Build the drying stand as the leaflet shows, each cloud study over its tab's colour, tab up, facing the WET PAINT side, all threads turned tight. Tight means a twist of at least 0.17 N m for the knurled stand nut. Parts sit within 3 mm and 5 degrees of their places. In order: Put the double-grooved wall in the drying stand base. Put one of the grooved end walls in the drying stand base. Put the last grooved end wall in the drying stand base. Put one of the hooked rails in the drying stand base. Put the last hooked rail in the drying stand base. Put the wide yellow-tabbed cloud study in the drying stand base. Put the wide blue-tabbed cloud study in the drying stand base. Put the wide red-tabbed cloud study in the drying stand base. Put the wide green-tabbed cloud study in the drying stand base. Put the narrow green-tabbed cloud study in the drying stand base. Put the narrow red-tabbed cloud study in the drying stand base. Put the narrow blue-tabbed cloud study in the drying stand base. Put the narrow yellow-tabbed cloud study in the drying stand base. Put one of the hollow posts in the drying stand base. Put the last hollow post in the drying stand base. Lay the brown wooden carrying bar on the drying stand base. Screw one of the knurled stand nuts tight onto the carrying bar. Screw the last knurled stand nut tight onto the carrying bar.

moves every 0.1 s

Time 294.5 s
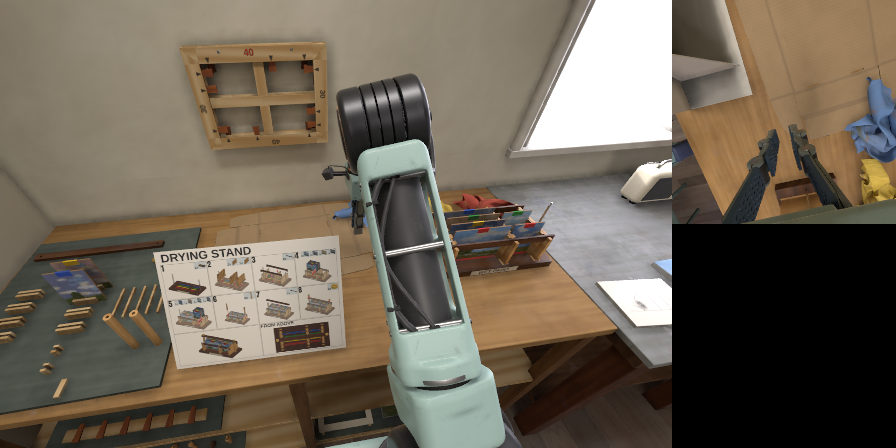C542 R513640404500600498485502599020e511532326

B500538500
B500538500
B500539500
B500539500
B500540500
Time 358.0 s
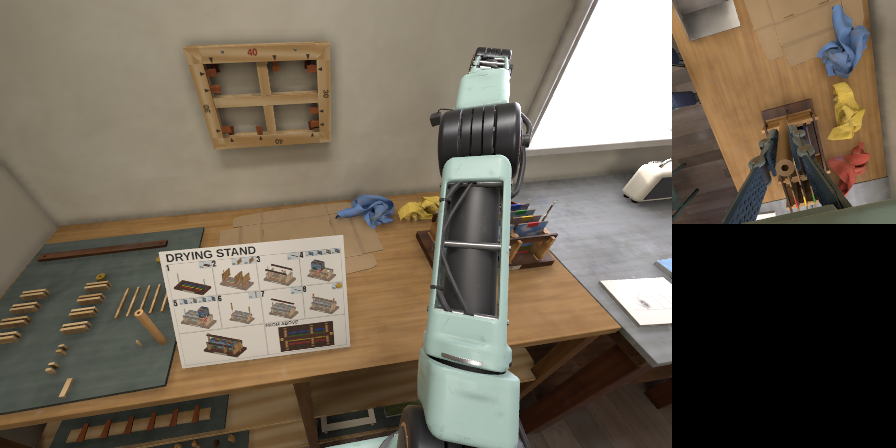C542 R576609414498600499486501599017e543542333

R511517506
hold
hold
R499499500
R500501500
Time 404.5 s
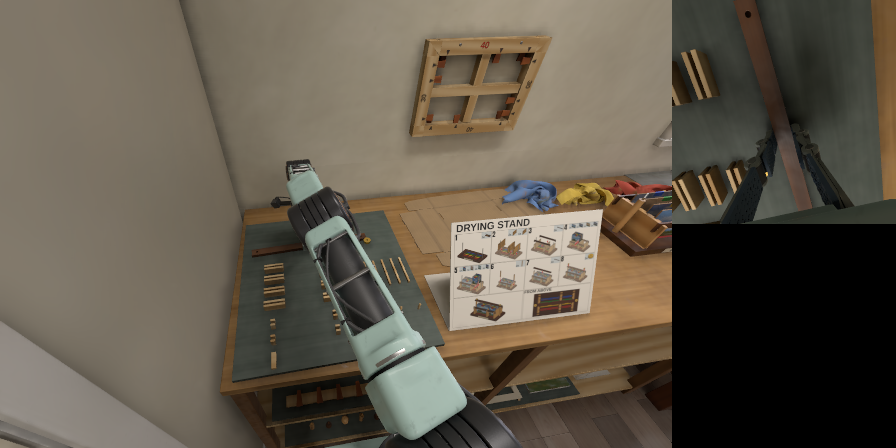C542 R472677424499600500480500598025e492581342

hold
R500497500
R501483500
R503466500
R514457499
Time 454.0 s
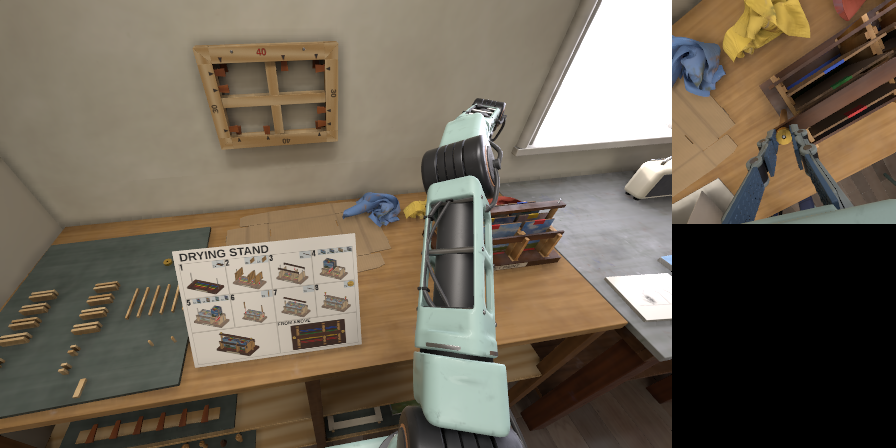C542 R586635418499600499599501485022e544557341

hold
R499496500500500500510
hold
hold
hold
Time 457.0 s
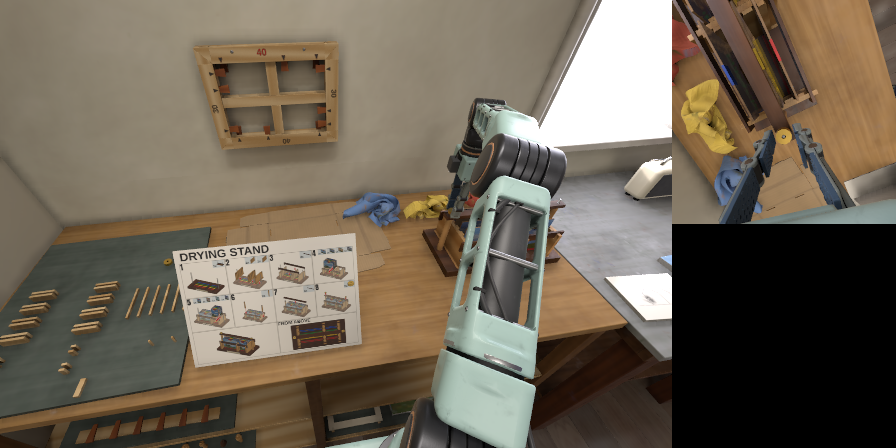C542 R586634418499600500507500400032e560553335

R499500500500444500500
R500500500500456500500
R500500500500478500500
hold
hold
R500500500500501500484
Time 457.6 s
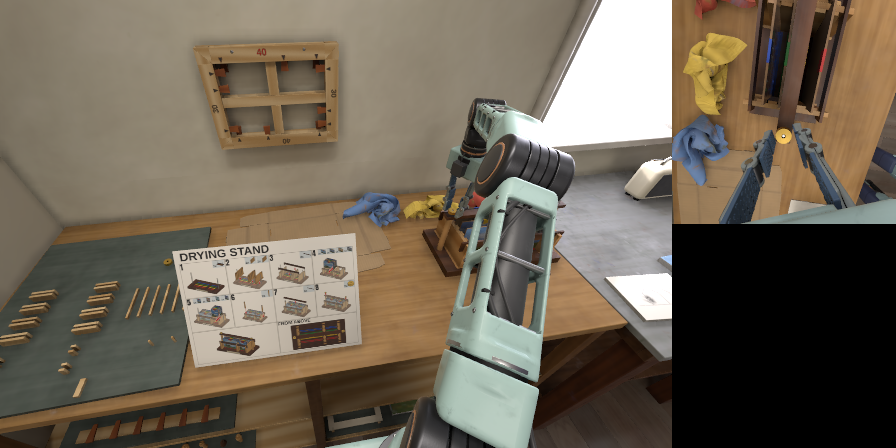C542 R586634418500600500555500416032e562553334

hold
hold
hold
hold
hold
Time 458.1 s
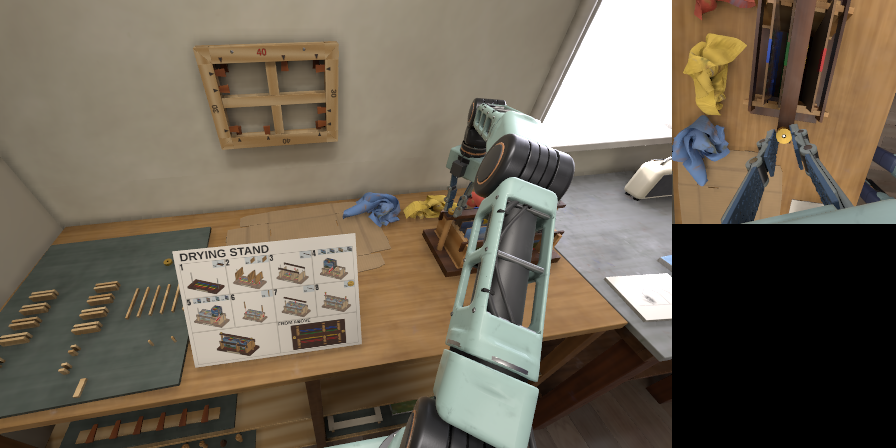C542 R586634418500600500554500416022e562553334

R500500500500504500500
R500500500500523500490
R500500500500544500500
R500500500500553500500
R500500500500556500500
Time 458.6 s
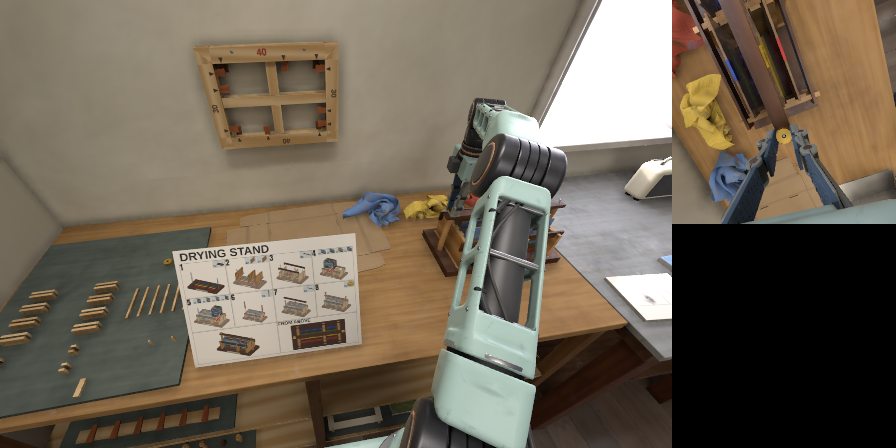C542 R586634418499600500493500400022e560553335

R500500499500557500500
R500500499500556500500
R500500499500556500500
R500500499500556500500
R500500499500556500500
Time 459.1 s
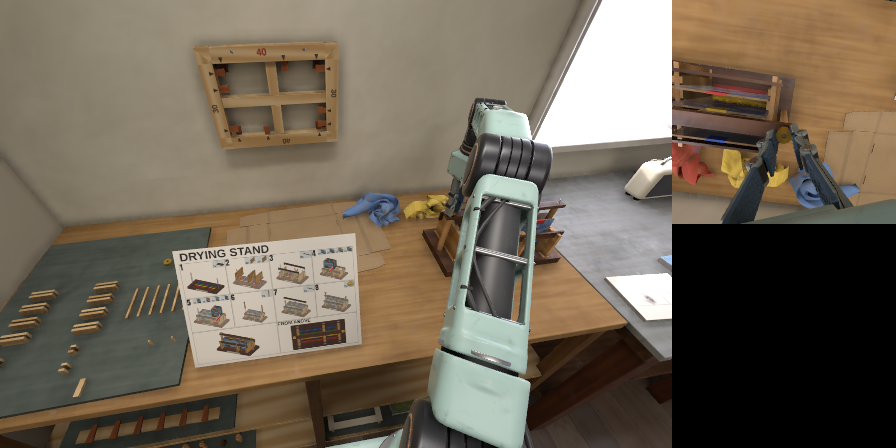C542 R586635418499600500415499447022e556553336

R500500499500556500500
R500500499500556500500
R500500499500557500500
R500500499500556500500
R500500499500556500500
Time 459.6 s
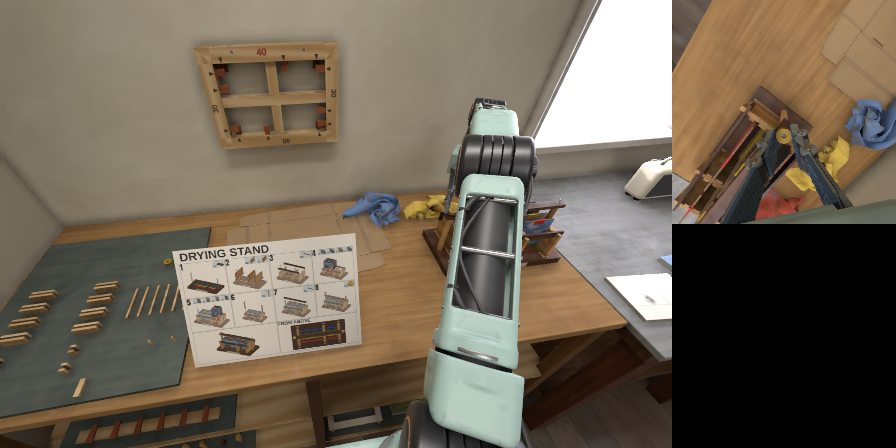C542 R586635418499600500417499556022e553553337

R500500499499556500500
R500500499499556500500
R500500499500556500500
R500500499500556499500
R499500499500556499500
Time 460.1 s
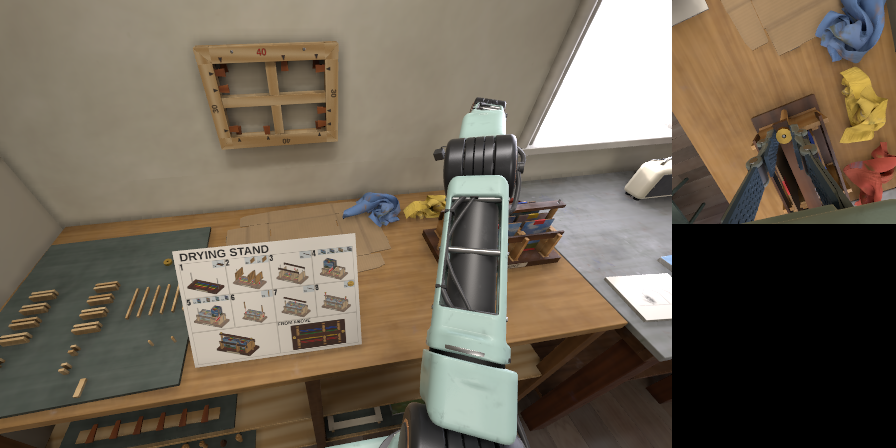C542 R586635418499600500506500600022e549554339

R499500499500556500500
R499500499500557500500
R500500499500556500500
R499500499500556500500
R499501499499556500500
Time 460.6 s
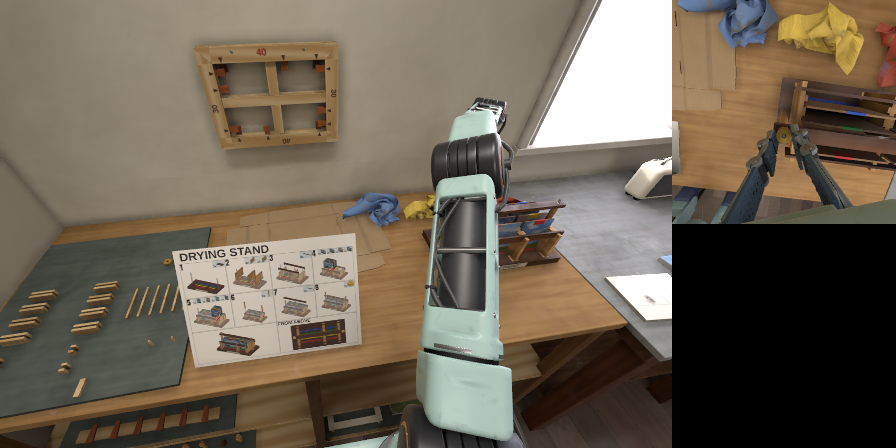C542 R586635418499600500590501544022e546555340

R499501499499556500500
R499501499500552500500
R499500499500532500500
R499500499499512500500
hold
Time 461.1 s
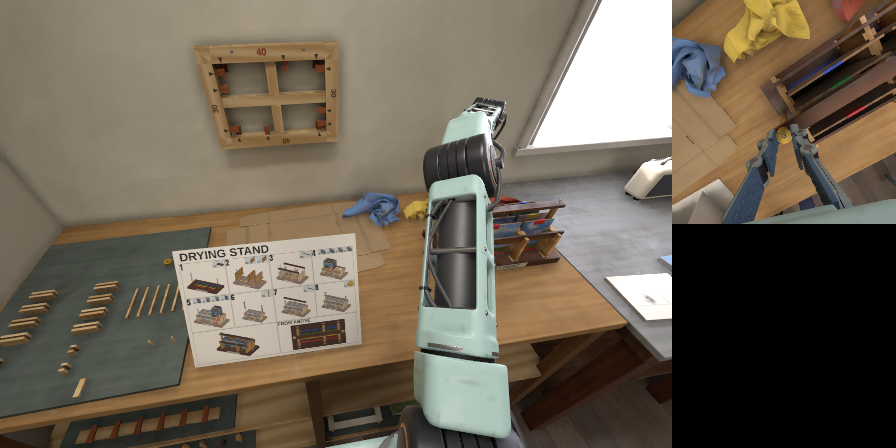C542 R586635418499600500599501485022e544556341

hold
R499500499500499500510
hold
hold
hold
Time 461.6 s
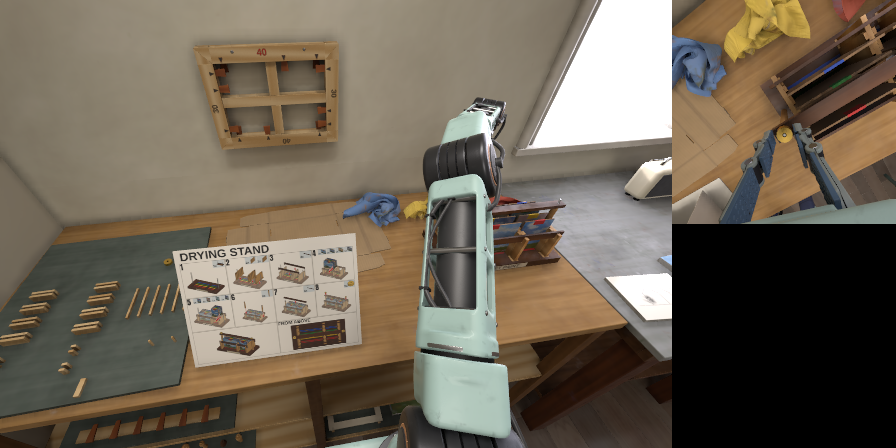C542 R586635418499600500599501485032e544556341

R501501501500496500500
R501501500500477500500
R500500500500456500500
R500499500500446500500
R500500500500444500500e502499499
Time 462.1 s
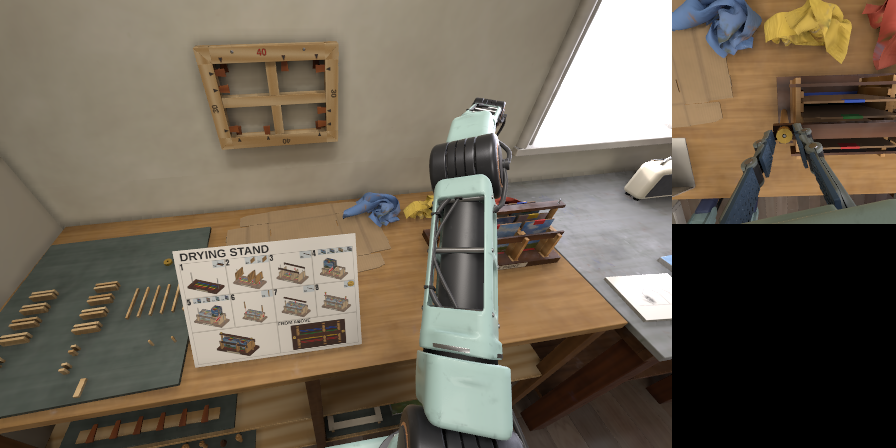C542 R586635418499600500593501538032e546555341

R500500500500443500500
R500500500500444500500
R500499500500444500500
R500500500499444500500
R500500500499443500500
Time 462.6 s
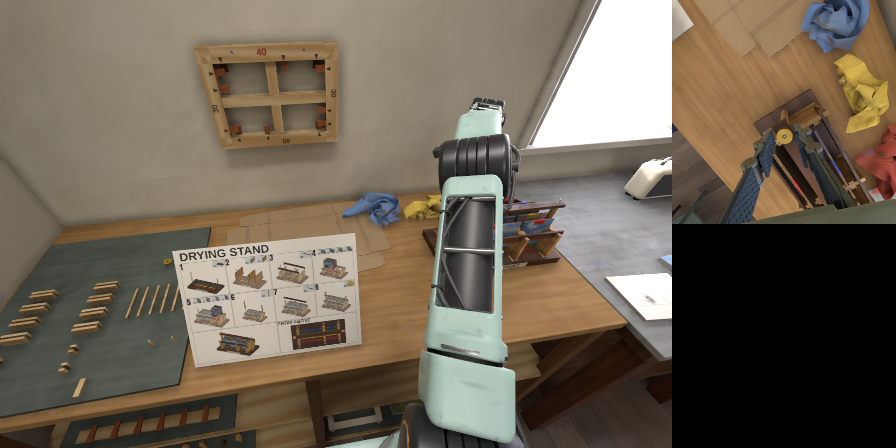C542 R586635418500600499503501600032e548554340

R501501500500443500500
R501500500500444501500
R500500500500444500500
R500500500500444500500
R499500500500444500500
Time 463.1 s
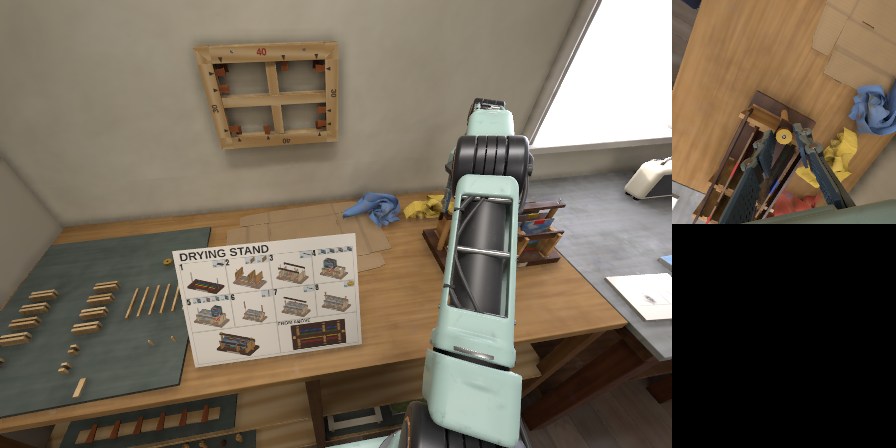C542 R586635418500600500415500552032e552553338

R500500500500444500500
R500500500499445500500
R500499500499445500500
R500500500500444500500
R500500500500443501500
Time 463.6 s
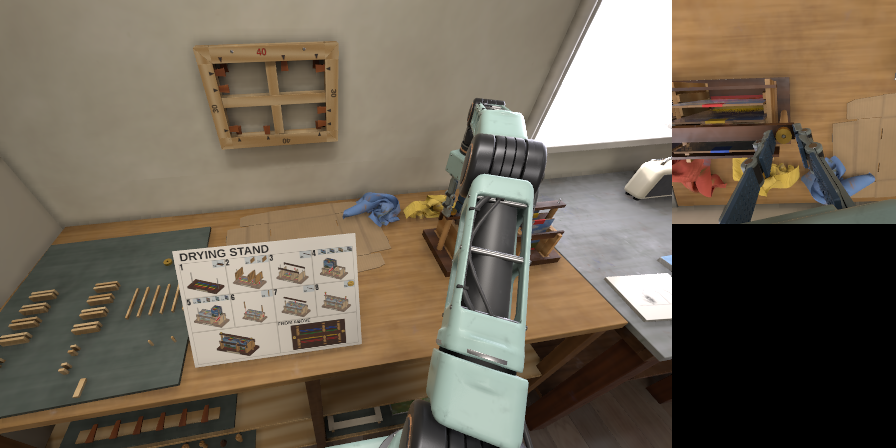C542 R586635418500600500412500452032e555553337

R501500500500443500500
R500500500500445500500
R500500499500445500500
R500500500500443500500
R500500500500443500500
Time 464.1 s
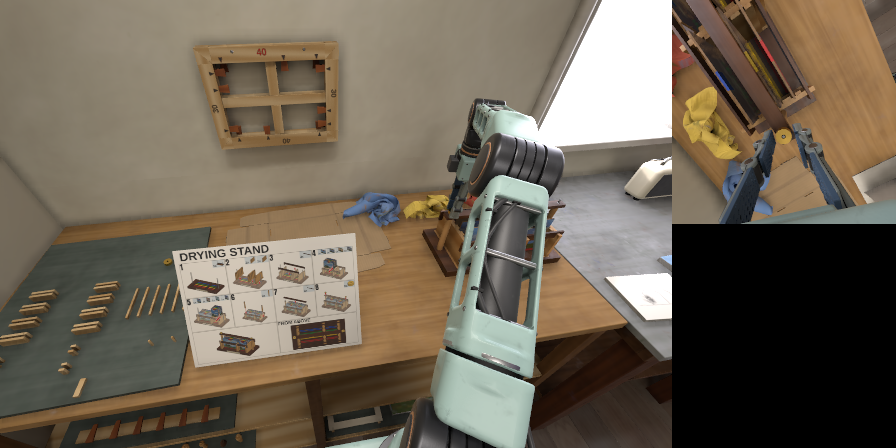C542 R586635418499600500497500400032e559553335

R500500500500444500500
R500500500500448500500
R500500500500468500500
R500500500500488500500
hold
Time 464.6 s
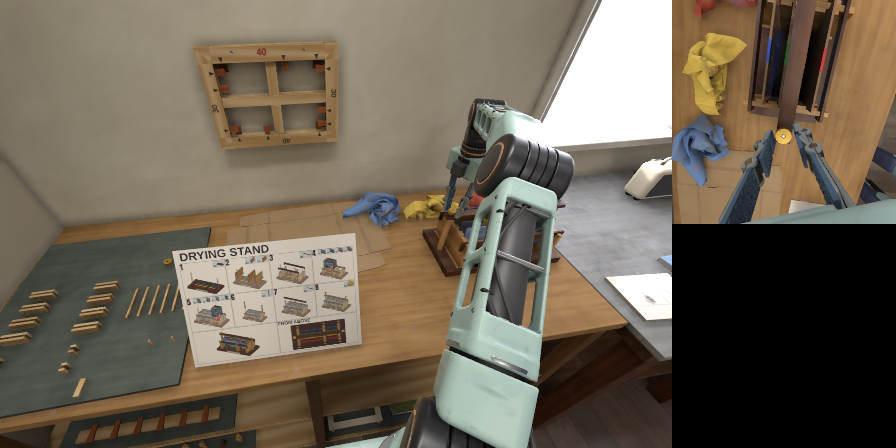C542 R586635418499600500555500417032e561553334

hold
R500500500500501500484
hold
hold
hold
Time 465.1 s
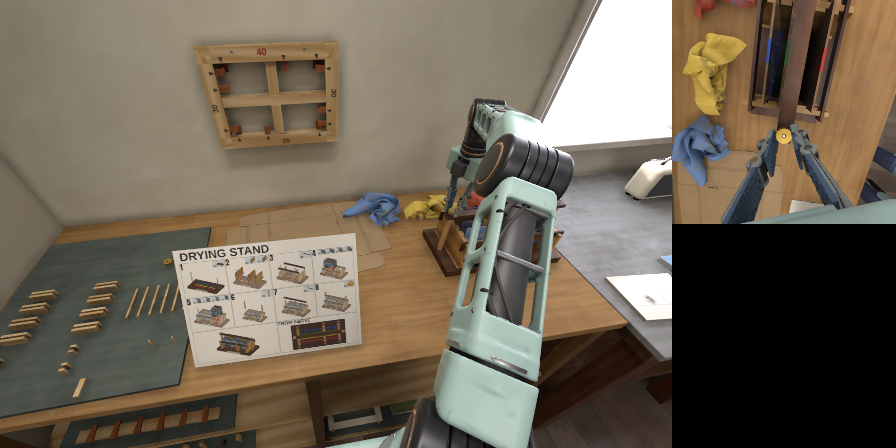C542 R586635418499600500554500416023e561553334

hold
hold
R500500500500503500500
R500500500500523500490
R500500500500544500500
R500500500500555500500
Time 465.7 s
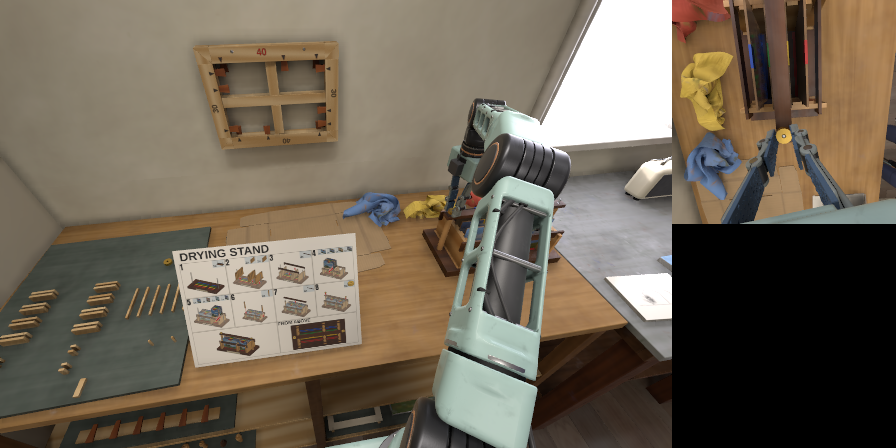C542 R586635418499600500524500403022e560553335

R500500500500556500500
R500500500500556500500
R500500500500556500500
R500500499500556500500
R500500499500556500500
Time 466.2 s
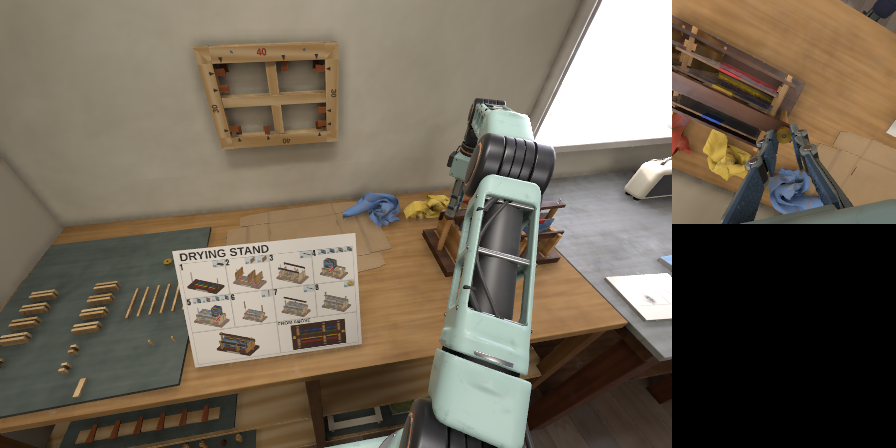C542 R586635418499600500428500430022e557553336

R500500499500556500500
R500500499500556500500
R500500499500556500500
R500500499500557500500
R500500499500557500500
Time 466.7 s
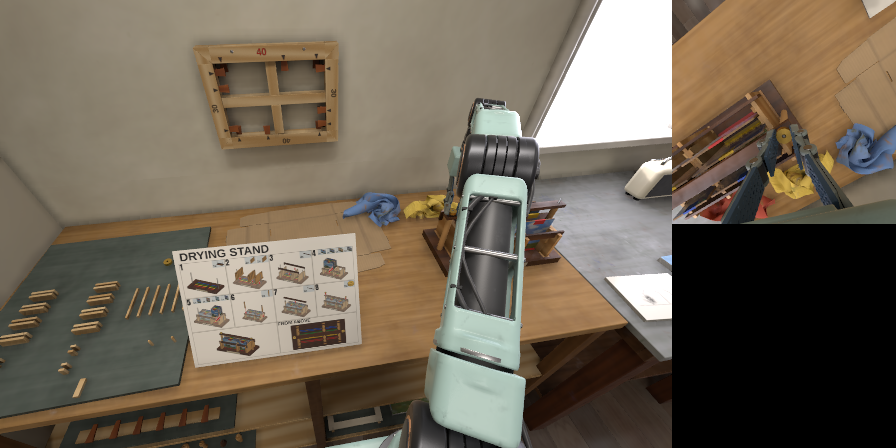C542 R586635418499600500404499527022e553553337

R500500499500556500500
R500500499500556500500
R500500499500556500500
R499500499500557500500
R499500499500556500500
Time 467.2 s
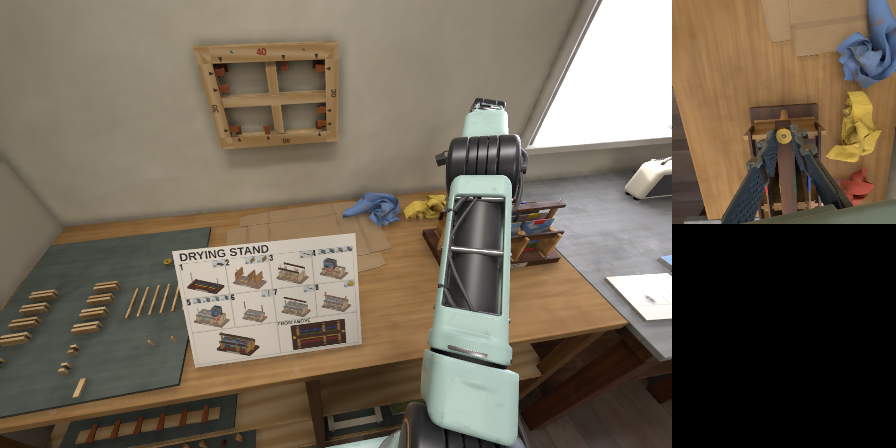C542 R586635418499600500476500597022e550554339

R499500499500556500500
R499500499500556500500
R499500499500555500500
R499501499500556500500
R499501500500556500500
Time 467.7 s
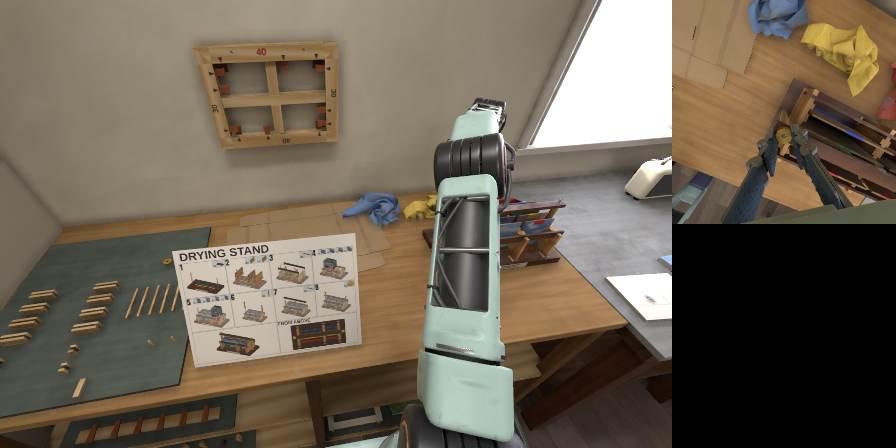C542 R586635418499600500572500570022e547555340

R499501500500556500500
R499501500500556500500
R499501500500552500500
R499501500500534500500
hold
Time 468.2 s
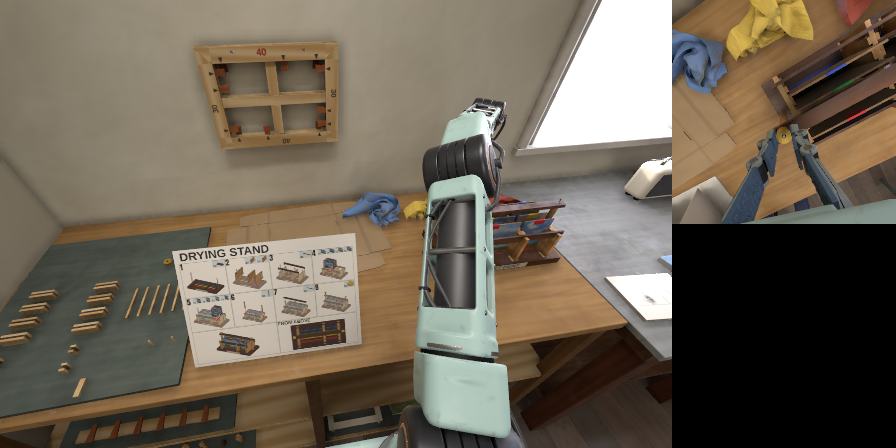C542 R586635418499600500599501486022e544556341

hold
hold
R499500500500500500510
hold
R500500500
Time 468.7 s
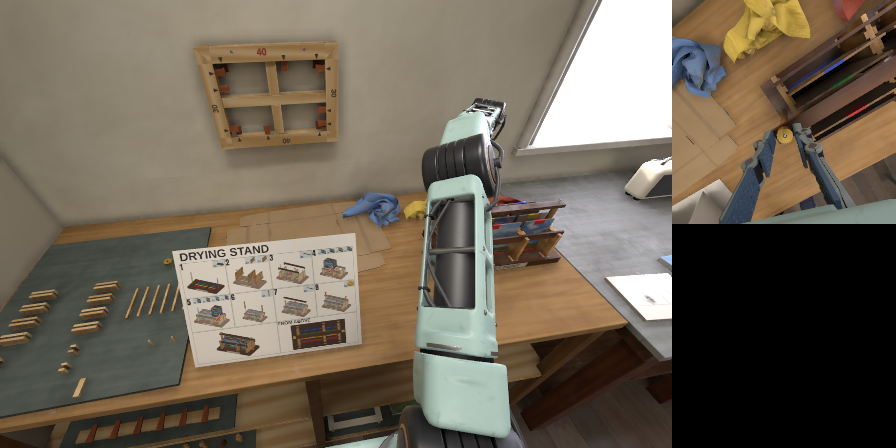C542 R586635418499600500599501484032e544556341

hold
R501500500500488500500
R500500500500467500500
R500500500500453500500
R501500500500447500500
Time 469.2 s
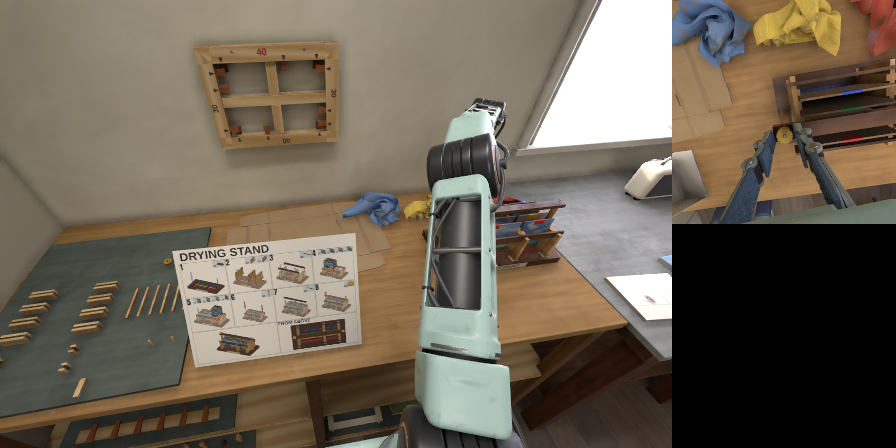C542 R586635418499600500594501534032e545556341

R500500500500447500500
R500500500500447500500
R500500500499447500500
R501500500500448500500
R500500500500447500500
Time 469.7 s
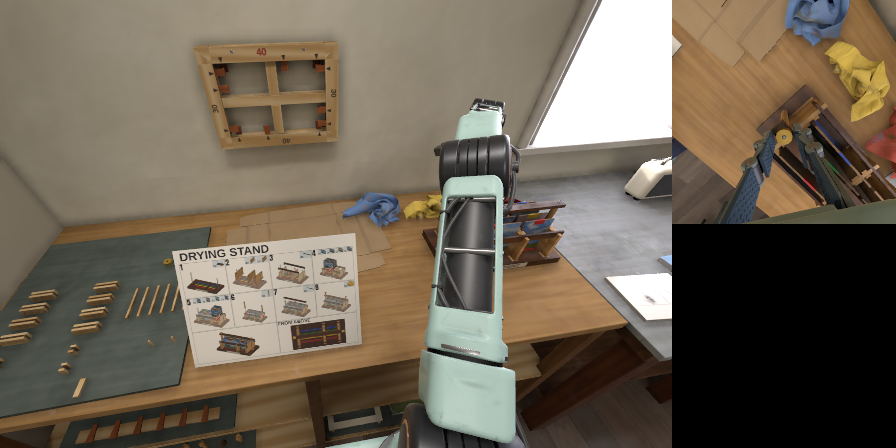C542 R586635418499600500532501595032e548555339

R500499499500448500500
R500500500500448500500
R500501500500448500500
R501500500499448500500
R500499500499448500500
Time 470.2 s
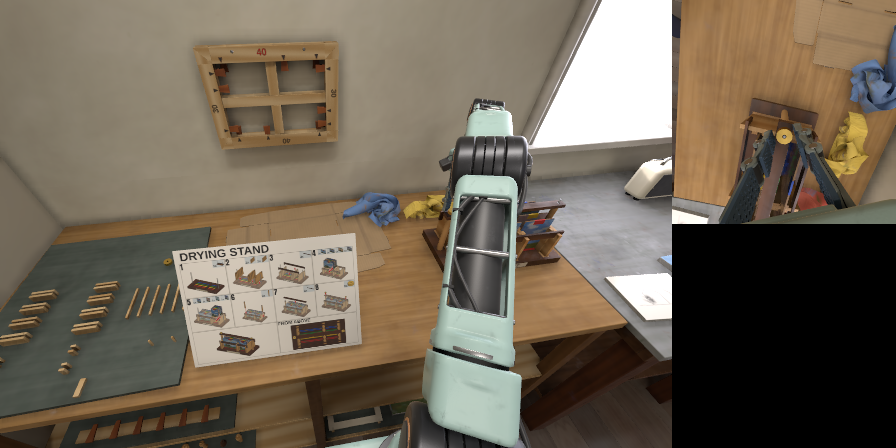C542 R586635418500600500432500573032e551553338

R500500500500448501500
R500500500500447501500e503499498
R500500500500448500500
R499501500500448500500
R500500500500448500500
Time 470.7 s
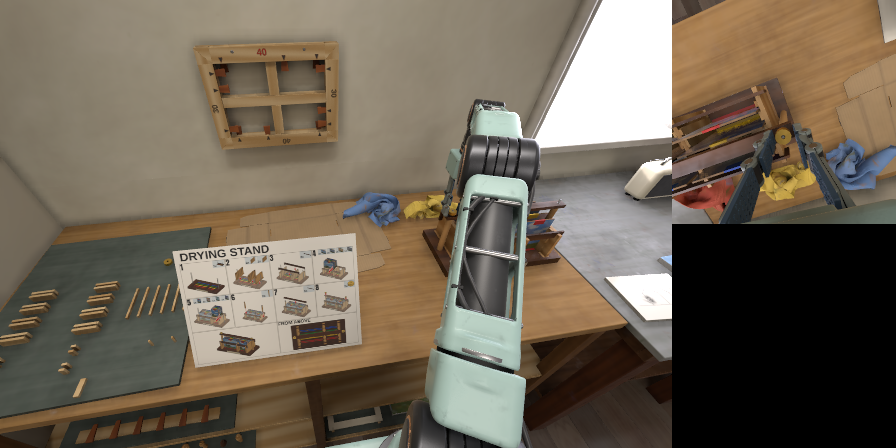C542 R586635418499600500401499484032e554553337

R501499500500447500500
R500500500500448500500
R500500500500448500500
R500500500500448500500
R500500500500448500500
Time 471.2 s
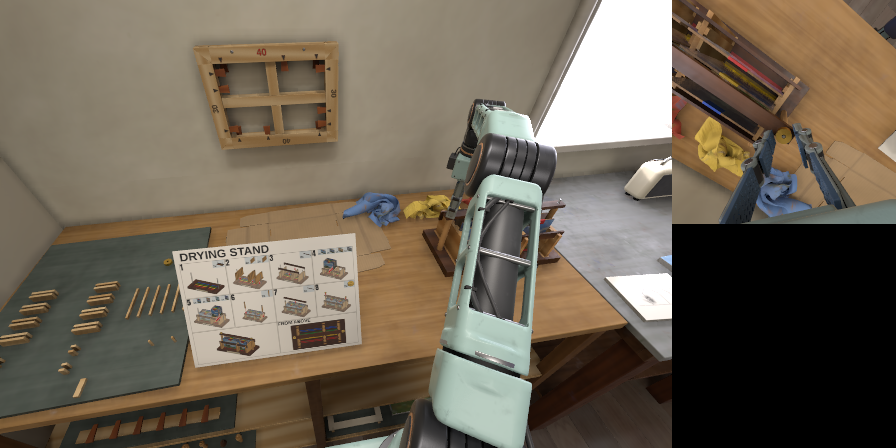C542 R586635418499600500458500409032e557553336

R500500500500459500500
R500500500500480500500
hold
R500500500500500500500
hold
R500500500500500500484
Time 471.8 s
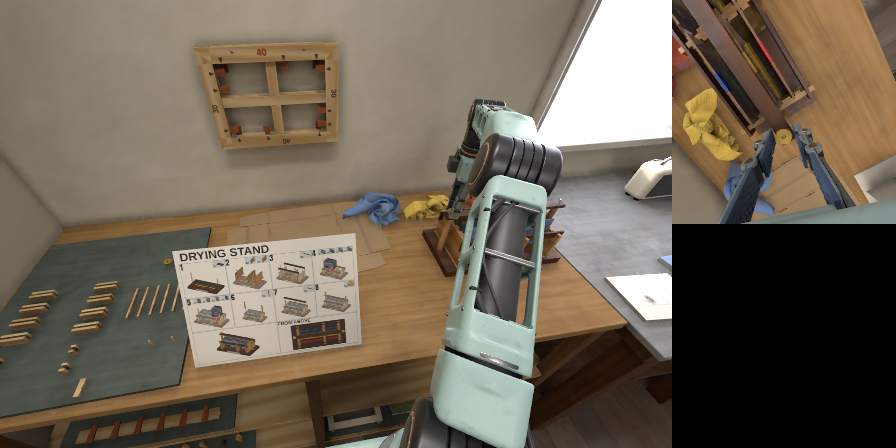C542 R586635418500600500485500401032e559553335

hold
hold
hold
hold
hold
R500500500500512500490
